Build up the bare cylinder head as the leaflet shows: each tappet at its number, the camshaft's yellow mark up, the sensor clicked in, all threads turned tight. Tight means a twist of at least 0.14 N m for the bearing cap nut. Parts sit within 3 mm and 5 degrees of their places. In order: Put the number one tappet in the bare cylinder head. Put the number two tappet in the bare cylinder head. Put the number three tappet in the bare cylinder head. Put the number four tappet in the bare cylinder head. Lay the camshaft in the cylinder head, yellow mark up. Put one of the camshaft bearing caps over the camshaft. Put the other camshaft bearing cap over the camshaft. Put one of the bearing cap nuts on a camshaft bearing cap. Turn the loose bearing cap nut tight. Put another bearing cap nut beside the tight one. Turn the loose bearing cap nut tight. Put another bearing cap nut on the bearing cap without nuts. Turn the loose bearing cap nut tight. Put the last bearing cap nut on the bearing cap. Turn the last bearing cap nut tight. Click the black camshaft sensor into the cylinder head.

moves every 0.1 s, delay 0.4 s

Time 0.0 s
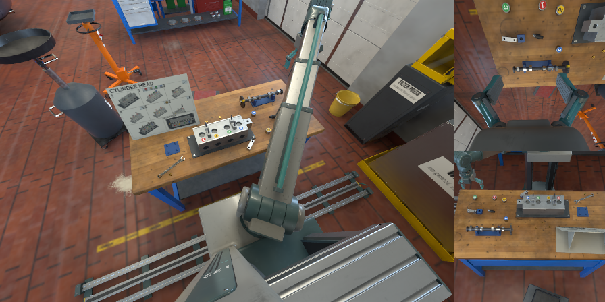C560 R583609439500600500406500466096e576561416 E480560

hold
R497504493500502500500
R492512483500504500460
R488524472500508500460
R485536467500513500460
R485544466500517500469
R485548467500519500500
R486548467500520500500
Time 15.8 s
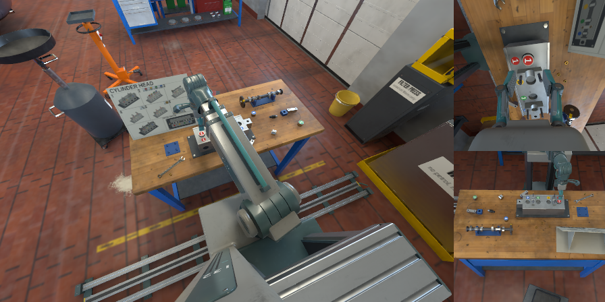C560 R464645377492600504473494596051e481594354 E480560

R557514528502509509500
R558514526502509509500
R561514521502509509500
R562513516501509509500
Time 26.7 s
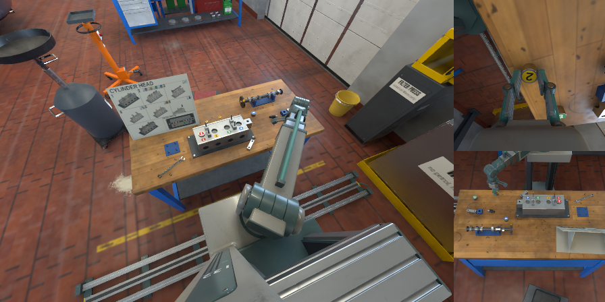C560 R583683388500600500490500600032e573625366 E480560

R441470496500496500500
R438475496500496500500
R437478497500496501500
R436478497500496501500
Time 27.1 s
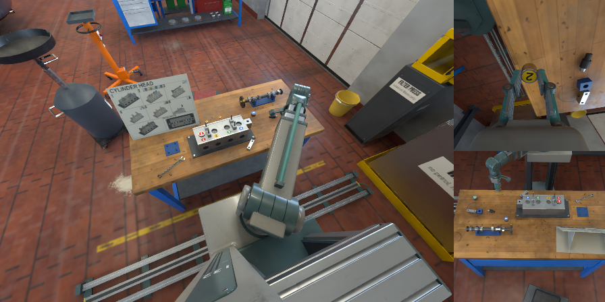C560 R574665388500600500487500599032e565610364 E480560

R436478497500496501500
R436479497500496501500
R436479497500496501500
R436479497500496501500
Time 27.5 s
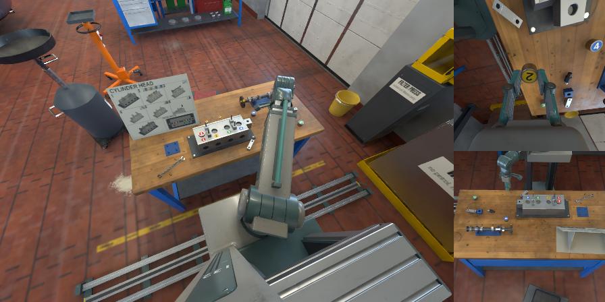C560 R553655386501600500482500598032e547603362 E480560

R436478497499497501500
R436478497499497501500
R436478497500496501500
R435480497500496501500
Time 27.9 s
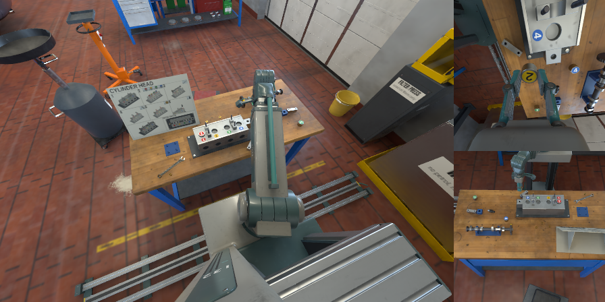C560 R530648385501600500478500597032e530597361 E480560

R435485496500496501500
R436495497499496501500
R445516497500496501500
R457536498500496501500
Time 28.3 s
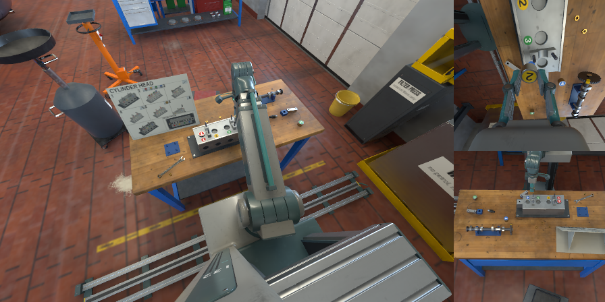C560 R508640384501600500473500596032e512591361 E480560

R474549499500497501500
R487551500500497500500
R496544500
R499534499
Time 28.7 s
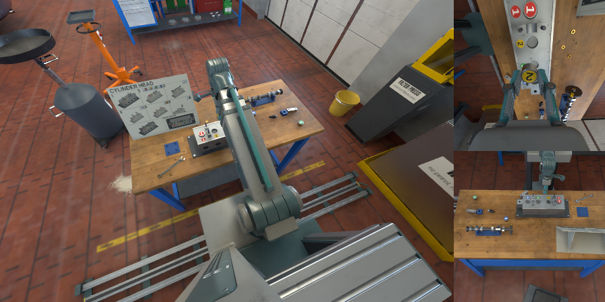C560 R486638383500600500469500595032e494588361 E480560

R500519499
hold
hold
R500500500
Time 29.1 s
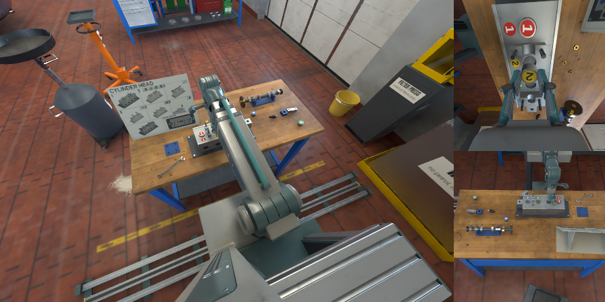C560 R479655383500600500465501594032e489602360 E480560

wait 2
R500502501
R500504501
R500505501
R500505500
R500505500
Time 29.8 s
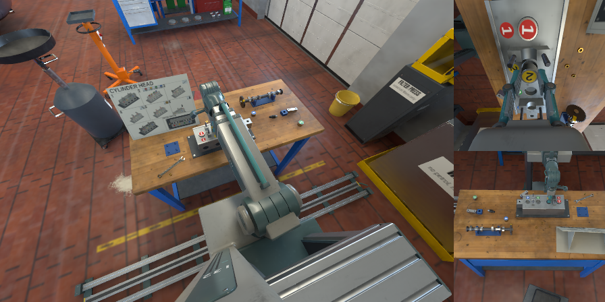C560 R479660383500600500465500594032e489606360 E480560

R500506500
R500506500
R501506500
R500507500
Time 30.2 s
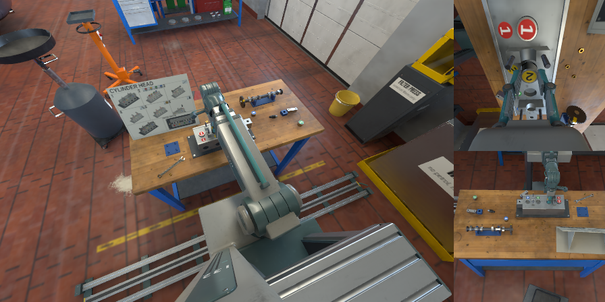C560 R479661383500600500465500594032e489607360 E480560

R500507500
R500507500
R500506500
R500504500
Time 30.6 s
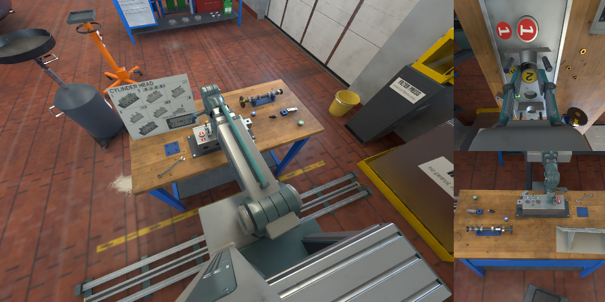C560 R479663383500600500465500594032e489609360 E480560

hold
hold
R500501500
R500500500500500500511
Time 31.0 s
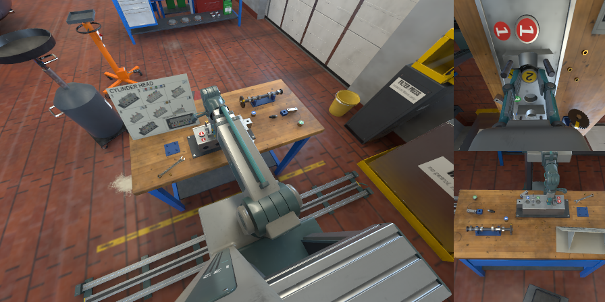C560 R479666383500600500465500594032e489611360 E480560

hold
hold
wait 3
R500497500500500500507
R501480500
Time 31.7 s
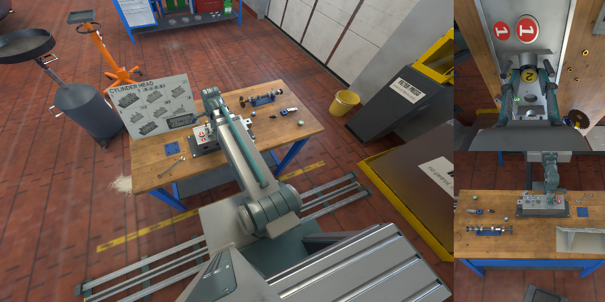C560 R479666383500600500465500594041e489611360 E480560

R504461501
R513448503
R525447505
R541461509
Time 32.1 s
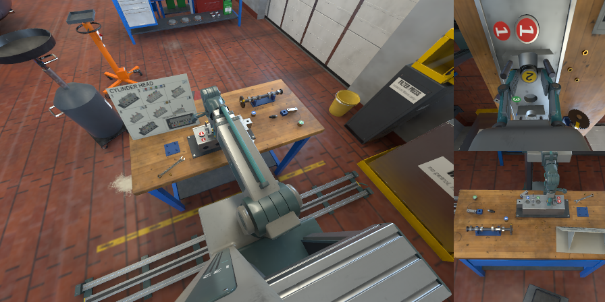C560 R479666383500600500465500594048e489611360 E480560

R555478512
R563496513
R565506514
R565511514
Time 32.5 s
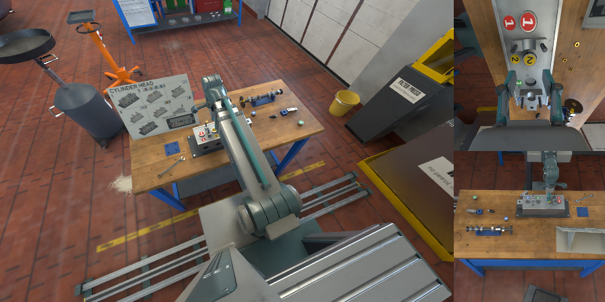C560 R483650384500600500465500594050e492599361 E480560

R565513514
R566513514
R566513514
R566513514
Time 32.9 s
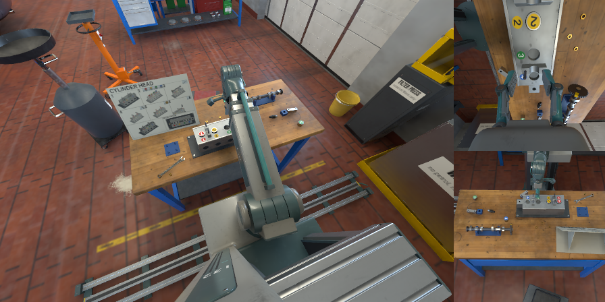C560 R503646388500600500465500594050e509595364 E480560

R565513514
R565513514
R566513514
R566513514
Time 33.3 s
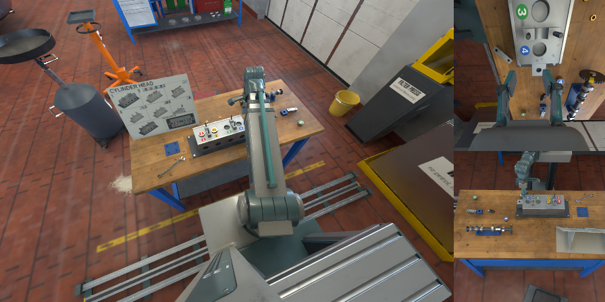C560 R526650393500600500465500594050e527599369 E480560

R566513514
R565514514
R565513514
R565513514
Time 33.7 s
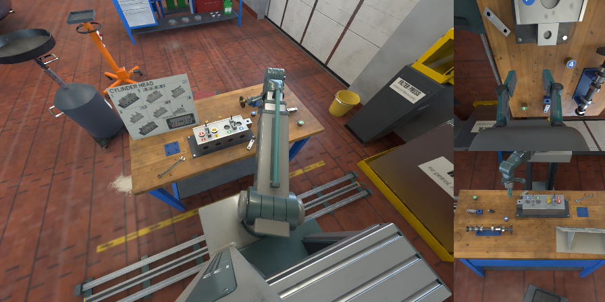C560 R549655398500600500465500594050e545602374 E480560

R565513514
R565513514
R565513514
R564514514
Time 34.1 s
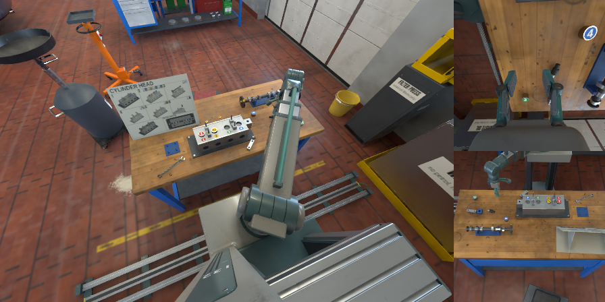C560 R572659403500600500465500594050e564606379 E480560

R562515514
R553518512
R542520509
R525515505
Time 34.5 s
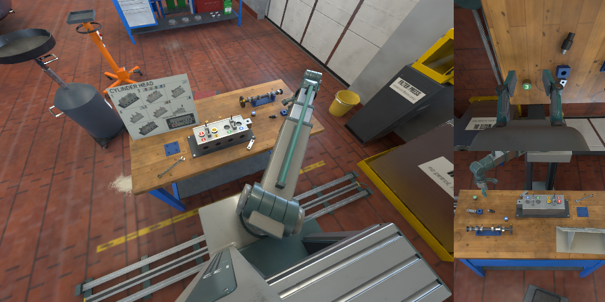C560 R595664408500600500465500594050e584609385 E480560

hold
R503502500500500500500
hold
hold
